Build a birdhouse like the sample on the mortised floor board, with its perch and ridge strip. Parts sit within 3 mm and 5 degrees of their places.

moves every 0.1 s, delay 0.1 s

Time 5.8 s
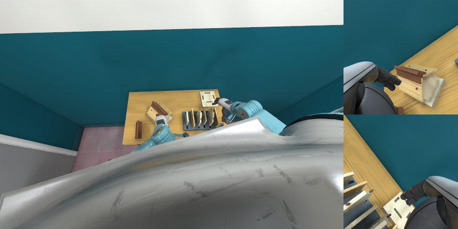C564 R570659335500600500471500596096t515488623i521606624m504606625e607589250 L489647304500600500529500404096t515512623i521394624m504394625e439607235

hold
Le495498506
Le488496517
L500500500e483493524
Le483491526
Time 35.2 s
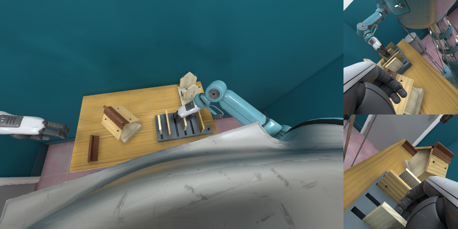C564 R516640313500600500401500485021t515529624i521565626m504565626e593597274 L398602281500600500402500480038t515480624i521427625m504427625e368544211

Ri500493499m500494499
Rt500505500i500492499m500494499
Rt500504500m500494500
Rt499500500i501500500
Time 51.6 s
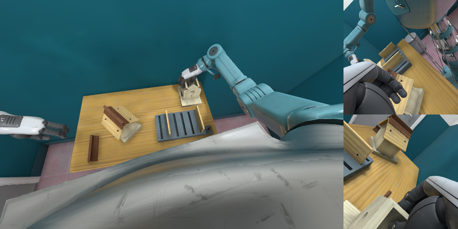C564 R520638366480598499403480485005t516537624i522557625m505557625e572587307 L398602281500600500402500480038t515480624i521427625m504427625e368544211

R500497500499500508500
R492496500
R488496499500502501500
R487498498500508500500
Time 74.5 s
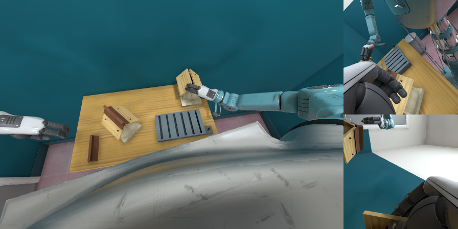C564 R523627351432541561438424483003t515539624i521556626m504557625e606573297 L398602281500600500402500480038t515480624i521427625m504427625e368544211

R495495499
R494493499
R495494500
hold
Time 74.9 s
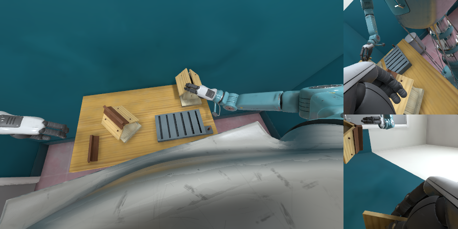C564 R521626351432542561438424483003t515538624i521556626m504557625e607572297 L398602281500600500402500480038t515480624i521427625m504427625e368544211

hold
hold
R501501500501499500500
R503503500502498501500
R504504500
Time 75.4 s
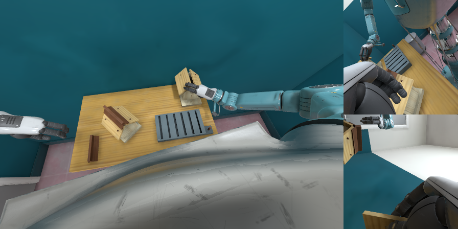C564 R521625351432541561438424482003t515538624i521556626m504557625e607572297 L398602281500600500402500480038t515480624i521427625m504427625e368544211

R504504501
R504504501e498498504
R503504500e498497505
R503503501
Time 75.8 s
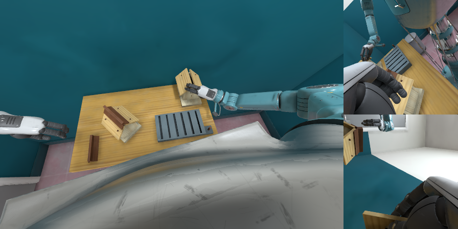C564 R523627351431540560439423480003t515538624i521556626m504557625e605572299 L398602281500600500402500480038t515480624i521427625m504427625e368544211

hold
hold
hold
R499499500
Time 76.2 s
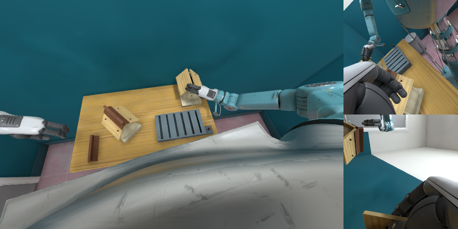C564 R523627352431540560439423480002t515539624i521556626m504557625e605572299 L398602281500600500402500480038t515480624i521427625m504427625e368544211

R497497499
R495495499
R495494499
R496496500
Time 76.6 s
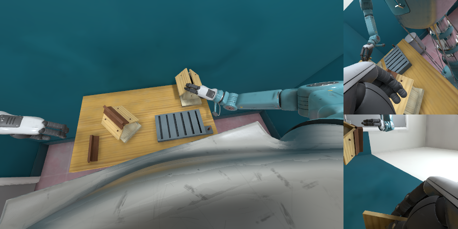C564 R521626351431540560439423481003t515538624i521556626m504557625e606571299 L398602281500600500402500480038t515480624i521427625m504427625e368544211

R499498500
hold
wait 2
R500501500
R502503500
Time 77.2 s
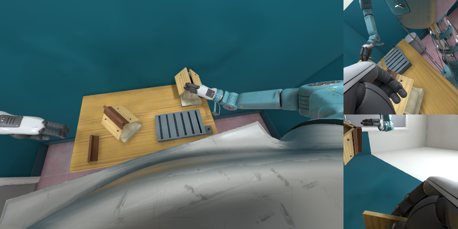C564 R521625351431540560439423480003t515538624i521556626m504557625e606571299 L398602281500600500402500480038t515480624i521427625m504427625e368544211

R503504500
R504504501
R504504501
R503503501
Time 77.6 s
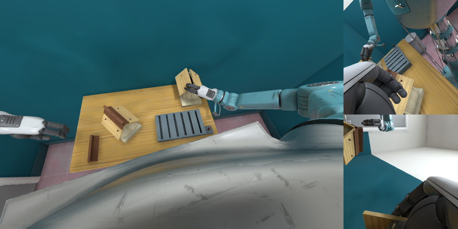C564 R522627351431540560439423480003t515538624i521556626m504557625e606572299 L398602281500600500402500480038t515480624i521427625m504427625e368544211

R502502500
R502502500501500500500t501514495i499487495m500494497
hold
R501502501500500500500
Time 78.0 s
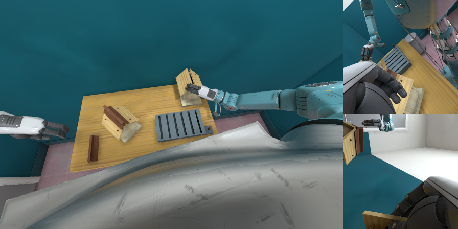C564 R523627351431539560439423480003t515539624i521556626m504557625e605572299 L398602281500600500402500480038t515480624i521427625m504427625e368544211

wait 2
R502501500
R500500500
R498498500
R496496500
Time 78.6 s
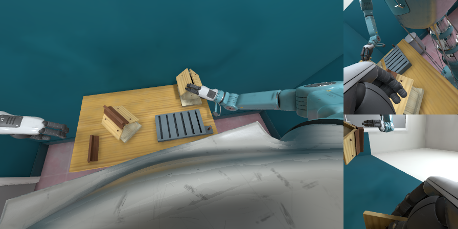C564 R523627351431539560439423480003t515539624i520556626m504557625e605572299 L398602281500600500402500480038t515480624i521427625m504427625e368544211

R495494499
R495495499
hold
R499499500
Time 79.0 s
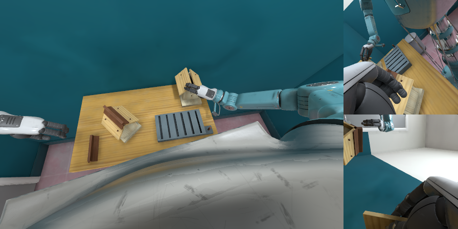C564 R521626351431539560439423480003t515538624i520556626m504557625e606571299 L398602281500600500402500480038t515480624i521427625m504427625e368544211

hold
hold
R502501500500499500500
R503502501500499499500
R503503501
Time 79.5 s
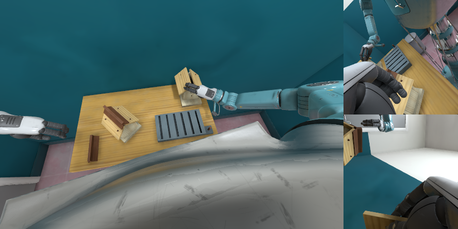C564 R521626351430540560439423480003t515538624i520556626m504557625e606571299 L398602281500600500402500480038t515480624i521427625m504427625e368544211

R504503501
R504503500
R503503500
R502503500
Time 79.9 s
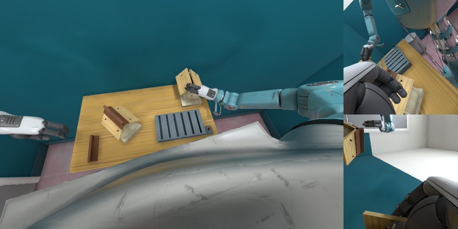C564 R523627351430540560438424479003t515538624i520556626m504557625e605572299 L398602281500600500402500480038t515480624i521427625m504427625e368544211

hold
R501502501
R501501501
hold
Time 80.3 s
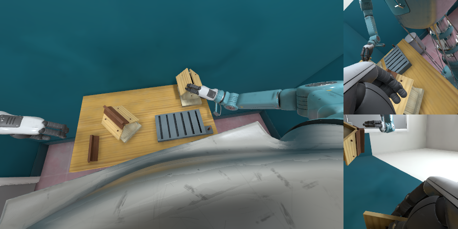C564 R523627351430540560439424479003t515539624i520556626m504557625e605572299 L398602281500600500402500480038t515480624i521427625m504427625e368544211

hold
R499499500
R496496499
R495494499
R494493499
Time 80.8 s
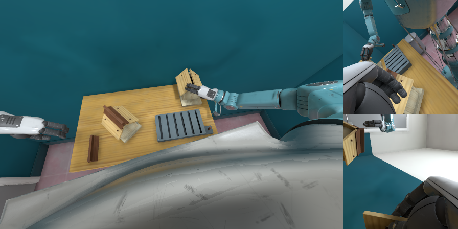C564 R522626351431540560438424479003t515538624i520556626m504557625e606571299 L398602281500600500402500480038t515480624i521427625m504427625e368544211

hold
hold
hold
R501501501
R502502501
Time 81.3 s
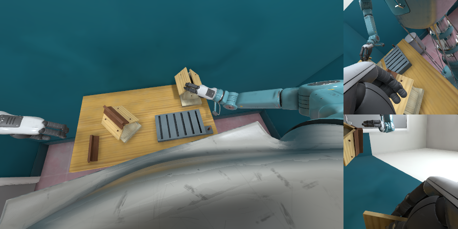C564 R521625351431540560438424479003t515538624i520556626m504557625e606571299 L398602281500600500402500480038t515480624i521427625m504427625e368544211

R503503501499500500500
R504504500
R503504500
R502503500499501499500
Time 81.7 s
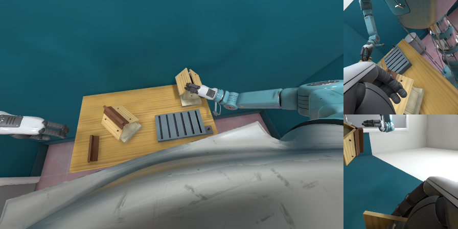C564 R522627351431541559438424480003t515538624i520556626m504557625e606571299 L398602281500600500402500480038t515480624i521427625m504427625e368544211

R501501500498503496500
R501499500498504495500
R501500499498503496500
hold
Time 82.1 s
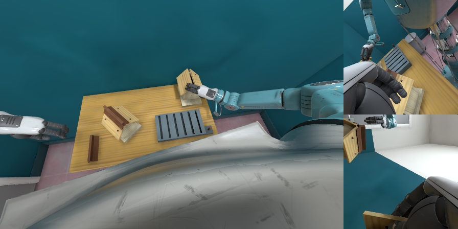C564 R523627351435545561434426484003t515538624i520556626m504557625e608570298 L398602281500600500402500480038t515480624i521427625m504427625e368544211

R500501500
hold
Rt502513495i500486494
hold
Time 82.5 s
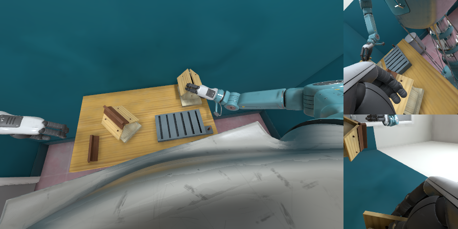C564 R523627351436546561433427485003t515539624i520556626m504557625e608569298 L398602281500600500402500480038t515480624i521427625m504427625e368544211

Rt501507498i500493498m500497499
Rt499500500i499501500m500499500
Rt500499500i499501500m500501500
Rt500498500i499501500m500502500
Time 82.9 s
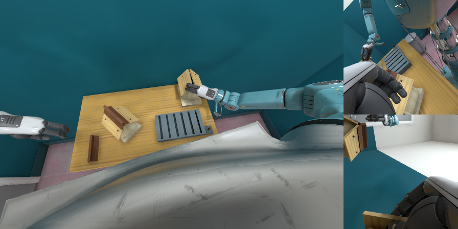C564 R523627351436546561433427485004t515538624i521557627m504558626e608569298 L398602281500600500402500480038t515480624i521427625m504427625e368544211

Rt500497500i499501499m500502499
Rt500496500i499502499m500502499
Rt500489501i500508499m500508500
Rt500487501m500506500
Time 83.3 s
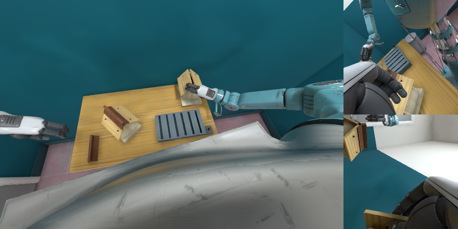C564 R523627351436546561433427485009t515538623i520561626m504562625e608569298 L398602281500600500402500480038t515480624i521427625m504427625e368544211

Rt500487501i501505499m500503500
Ri501500500
hold
R500499500i500498500
R500500498t499500500
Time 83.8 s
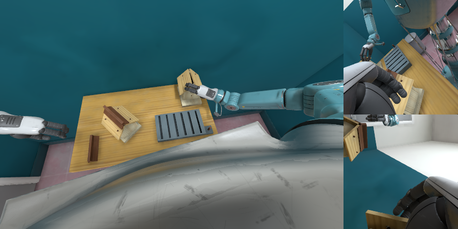C564 R523627351436546561433427485024t516526624i521565625m504565625e608569298 L398602281500600500402500480038t515480624i521427625m504427625e368544211

R501500496
R501500494t500503500
R502500491t500503500
R503500485t500503500
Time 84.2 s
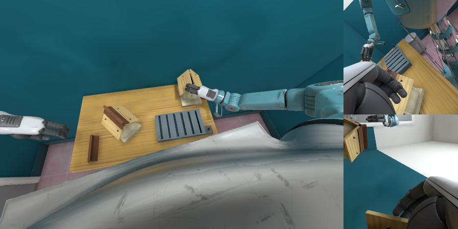C564 R523627350436546561433427485023t515526624i521564625m504565625e609569297 L398602281500600500402500480038t515480624i521427625m504427625e368544211

R504500478
R505500472
R506500466
R506500468
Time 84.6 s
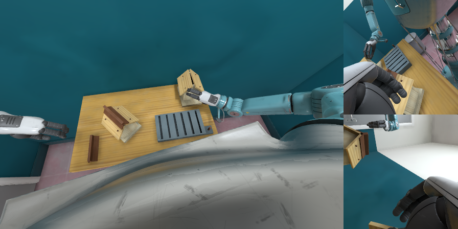C564 R525627341436546561433427485020t515529624i521564625m504565625e612568294 L398602281500600500402500480038t515480624i521427625m504427625e368544211

R504500475
R502500485
R501500494
hold
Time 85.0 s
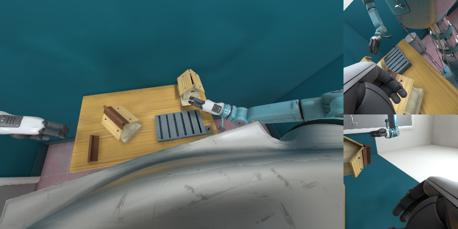C564 R527627331436546561433427485020t515529624i521564625m504565625e616566290 L398602281500600500402500480038t515480624i521427625m504427625e368544211

hold
R498499501499503498500t500502500i500498500m501497500
R495497504497507496500t500504500i500496500m501495500
R492495507495513493500i500496500
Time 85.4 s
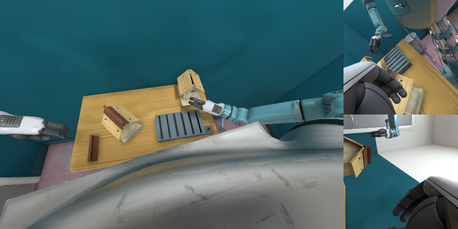C564 R527627331437547562432428487019t515530624i521564625m504564625e616566290 L398602281500600500402500480038t515480624i521427625m504427625e368544211

R489493510494518490500t500504500i500496500m500495500
R487493509493520488500t500503500i500496500m500495500e502508488
R487493509493520489500t500503500i500496500m500495500e497514489
R487493509493520489500t500504500i500495500m500495500e491517497
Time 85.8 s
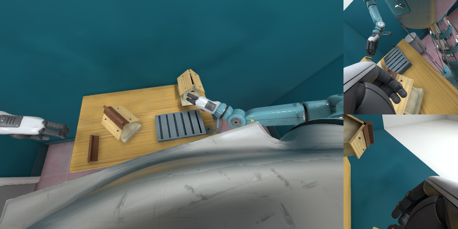C564 R523625335463561570422438513008t515535624i521558625m504557625e617569286 L398602281500600500402500480038t515480624i521427625m504427625e368544211

R486493510492521488500i500495500m500495500
R486495512491522487500t500504500i500495500m500495500
R486496513491522486500t500504500i500496500
R487497515491522486500t500504500
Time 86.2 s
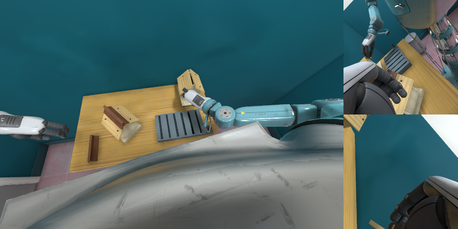C564 R518623340496573569422455543000t515539624i521553626m504551625e607578290 L398602281500600500402500480038t515480624i521427625m504427625e368544211

R488499519491523486500t500504500
R489501523491523486500t500504499i500496499m500499500
R489501527492523486500t501509496i499492497m500497498e442518523
R490502528492523487500t500503498i500496498m500499499e442511522
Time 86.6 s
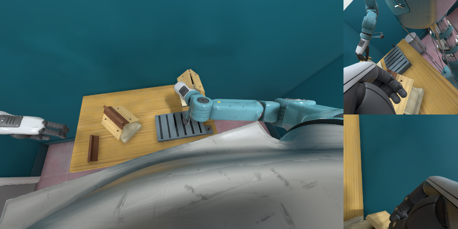C564 R514623348531578554434476571000t515541624i521551626m504550625e586588299 L398602281500600500402500480038t515480624i521427625m504427625e368544211

R492503527492522488500t500503499
R496505522493517490500i500497499
R500506515496512493500
R503506509498506496500
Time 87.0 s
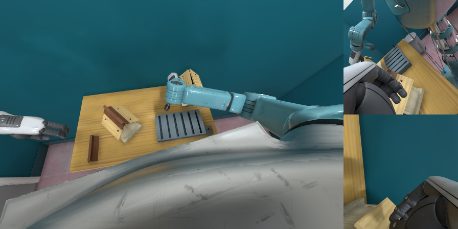C564 R513624357556576534454494589000t515541624i522551625m504550625e568590304 L398602281500600500402500480038t515480624i521427625m504427625e368544211

R505505504
R505504502
R506505501
R506505501
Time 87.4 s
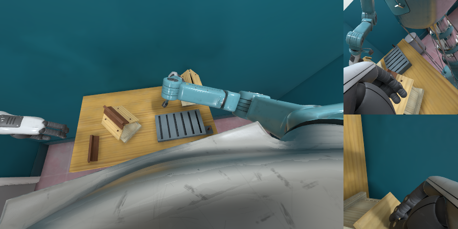C564 R514626359559575531457496590000t515541624i522551626m504550625e568590304 L398602281500600500402500480038t515480624i521427625m504427625e368544211

R506504501
R505503501
R504503501
R503502501
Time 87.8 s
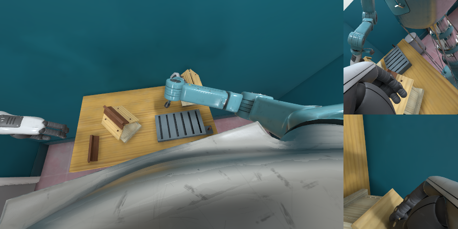C564 R517628359559575531457496590000t515541624i522551626m504550625e570590304 L398602281500600500402500480038t515480624i521427625m504427625e368544211

R502501501500501500500
R500500500t501509497i499493497m500498499
R497497500t502514495i498490496m500496498
R494493496t501511496i499492497
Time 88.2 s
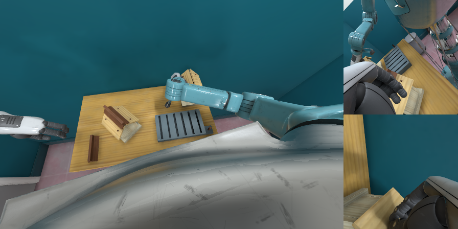C564 R517628359559575531458496591000t515542624i521550625m504549625e570590304 L398602281500600500402500480038t515480624i521427625m504427625e368544211

R490489490t501502499i500498499m500499500
R493489479t501501499m500500501
R500491468i500498499
R512496461500501500500m500500499e514505490
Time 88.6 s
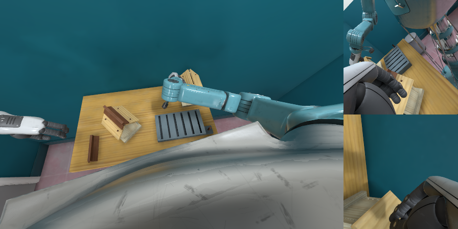C564 R515624353559575531457496590000t515541624i521551625m504549625e569591302 L398602281500600500402500480038t515480624i521427625m504427625e368544211

R524500461499502500500m500500499
R533504463498503500500
R539506465498503500500
R541506467499503500500
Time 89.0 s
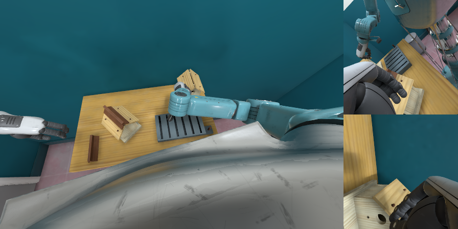C564 R525624337559576529460497591000t515541624i522551625m504550625e581593295 L398602281500600500402500480038t515480624i521427625m504427625e368544211

R540506468499503499500
R533505473498503499500
R523504481499503500500e521493491
R514502490e512495496
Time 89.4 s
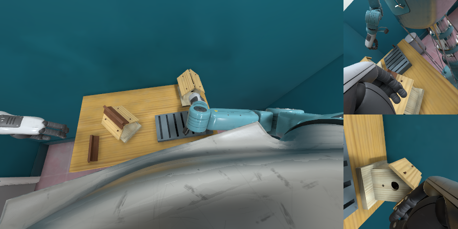C564 R540626325560576525463498593000t515541624i522551625m504550625e594590289 L398602281500600500402500480038t515480624i521427625m504427625e368544211

R506501496
hold
hold
hold
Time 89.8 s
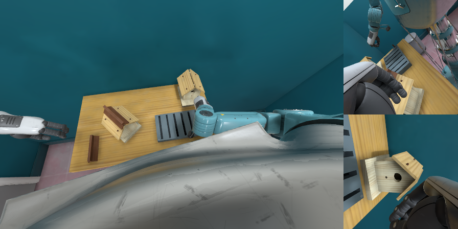C564 R542627323560576525464498593000t515541624i522551625m504550625e595590288 L398602281500600500402500480038t515480624i521427625m504427625e368544211

Rt500501500i500501501m500499500
Rt500490503i502515504m501494493
Rt500473504i498534503m502488475
Rt498461502i498545499m502491459
Rt501463498i495539495m501500463
Rt501470495i495523495
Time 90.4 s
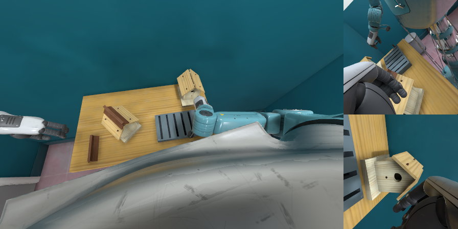C564 R542627323560576525464498593038t514511628i521589628m506537590e595590288 L398602281500600500402500480038t515480624i521427625m504427625e368544211

Ri495511496
Rm500502497
Rm500502497
Rt500499500
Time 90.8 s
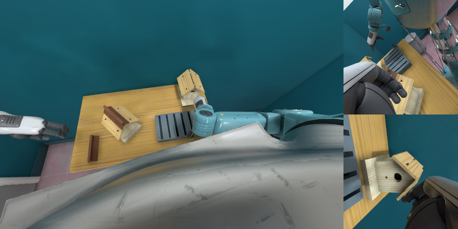C564 R542627323560576525464498593069t515489623i515602625m506542577e595590288 L398602281500600500402500480038t515480624i521427625m504427625e368544211

hold
hold
hold
R501501499t500505501i500495500
R502503497t500511501i500489500
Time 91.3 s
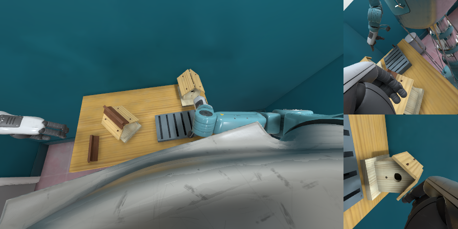C564 R542627323560576525464498593070t515488623i515602625m506544575e595590288 L398602281500600500402500480038t515480624i521427625m504427625e368544211

R504506494499500500500t500512501i500490500
R505509492t500511500i500494498
R506510492t500510494i500493490
R506510491500501500500t500512487i501489482
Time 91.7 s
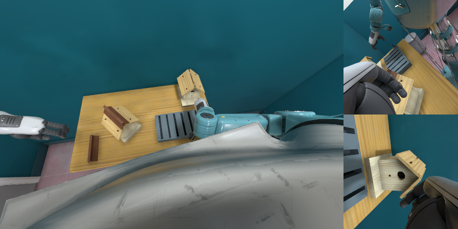C564 R544629321560576524464499593051t515501624i515590625m506544575e597590286 L398602281500600500402500480038t515480624i521427625m504427625e368544211

R506510491t500511483i501490484
R506511491t501509487i501491491
R507511491499501500500t501511494i501490498
R507510491t501511498
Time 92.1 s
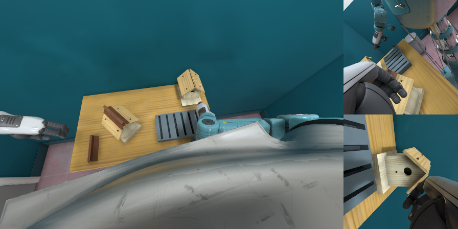C564 R546633317560576523465499594030t516515608i516576608m506544575e599590283 L398602281500600500402500480038t515480624i521427625m504427625e368544211

R506510490t501510499
R506511490t500500499i500499500
R506511491t500498499i501497499m500500498
R507511491500501500500t500497500i500498500m500500499
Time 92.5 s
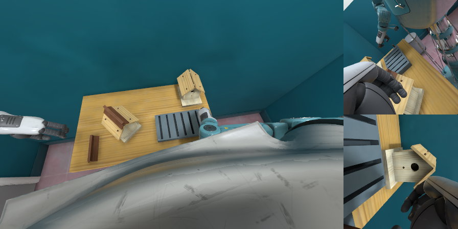C564 R549638313560577522466500594015t517526606i517568608m506544575e601590280 L398602281500600500402500480038t515480624i521427625m504427625e368544211

R507510491t500502500i500498500
R506511491t501504501m500500501
R505513492t500503500
R504516493499501500500t500502499i501496499m500500499e500501498
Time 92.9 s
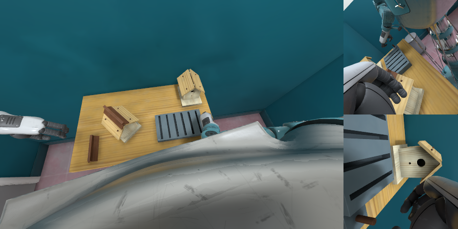C564 R552642309560577522466500594015t517525606i517566608m506544574e602589278 L398602281500600500402500480038t515480624i521427625m504427625e368544211

R503520496t500501500i500499500m500500501
R501523499t500502500i500498500m501500500
R500521499t500501501i499502501m500500501
R500515499
